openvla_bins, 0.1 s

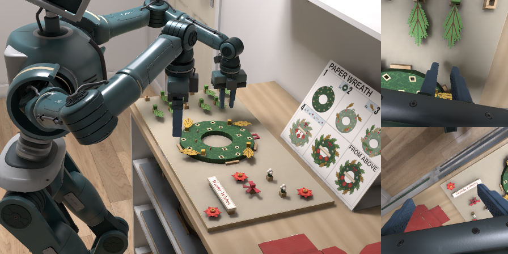R -30 -19 1297, -3 87 50, 0 -50 87, 110. L 124 -79 1889, -5 85 53, 98 -7 19, 22. Base. Camera 1778, 3 -87 -50

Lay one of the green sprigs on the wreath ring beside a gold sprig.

128 128 128 128 128 128 255 123 119 144 129 123 125 52 128 128 128
